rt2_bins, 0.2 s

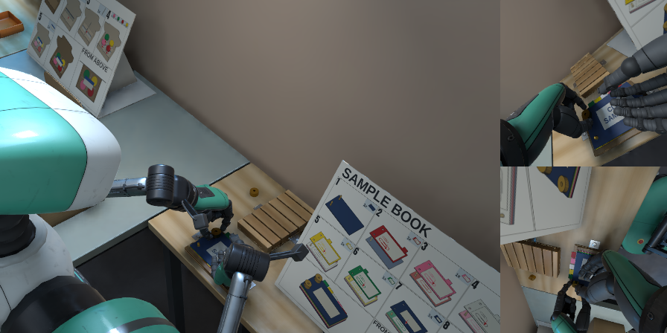R 478 55 64, 48 84 -26, -12 -23 -97, 17, tips 15 31 125, 21 63 125, 4 63 125, -12 63 121, -28 65 110. L 492 129 37, 5 -1 -100, -100 8 -5, 11, tips 16 -30 124, 15 -67 126, 7 -44 66, -10 -40 58, -22 -40 53. Base. Camera -54 -510 1000, 52 52 -68, 73 -68 4

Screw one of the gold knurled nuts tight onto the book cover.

0 128 128 128 128 128 128 205 128 128 128 128 128 128 128 128 128 128 128 128 128 128 128 128 129 128 128 128 212 236 127 126 128 128 132 128 128 128 135 128 128 134 129 129 133 128 128 128
